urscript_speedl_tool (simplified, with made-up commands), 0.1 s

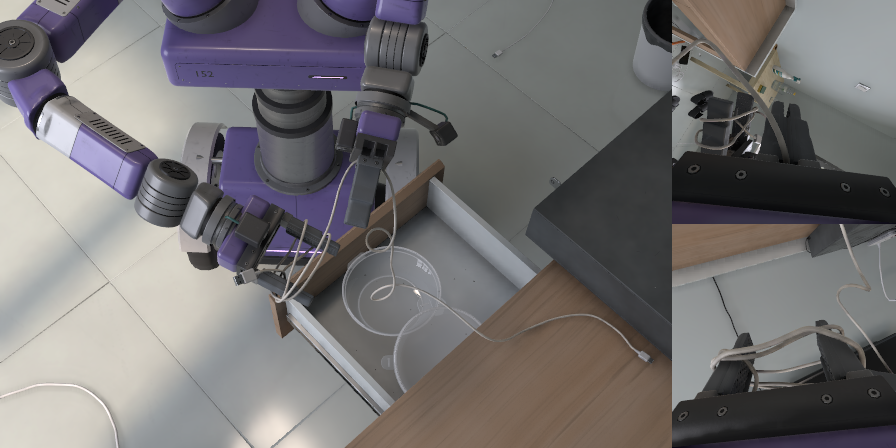R -53 1050 525, 88 22 -42, 45 -13 88, 66. L 0 966 559, -23 37 -90, 8 -91 -40, 4. Camera 1410, -2 87 49, 100 3 0

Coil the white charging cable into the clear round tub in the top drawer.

right: speedl(in_tool([-0.054, -0.054, 0.010, 0.31, -0.49, -1.40]), a=5)
right: rq_move(76)
left: speedl(in_tool([0.037, -0.159, -0.010, 0.02, 0.20, -0.47]), a=5)
left: rq_move(236)
